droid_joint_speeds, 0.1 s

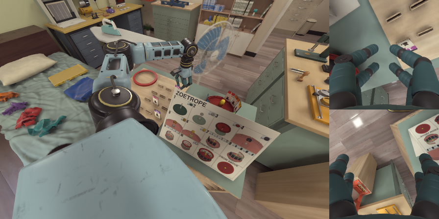R joints 128 54 -106 110 -64 97 144, 418 -215 356, 0 0 -100, 0 100 0, 112, tips 19 -66 131, 19 66 131, -19 66 131, -19 -66 131. L joints 73 78 -77 92 -93 86 102, 459 453 159, 0 -1 -100, 2 100 -1, 17, tips 18 17 131, 19 -17 131, -19 -17 131, -19 17 131. Torso joints 752. Base. Head 59 54. Camera 91 63 622, 30 50 -81, 85 -52 0

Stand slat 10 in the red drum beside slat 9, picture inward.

[0.00, 0.00, 0.00, 0.00, 0.00, 0.00, 0.00, 0.00, 0.000, 0.000, 0.000, 0.000, 0.000, 0.000, 0.000, 0.000, 0.000, 0.000, 0.000, 0.000, -0.13, 0.44, -0.03, 0.39, 0.06, -0.15, -0.73, 0.84, 0.000, 0.000, 0.000, 0.000, 0.000, 0.000, 0.000, 0.000, 0.000, 0.000, 0.000, 0.000, 0.000, 0.000, 0.000, 0.00, 0.00, 0.00]
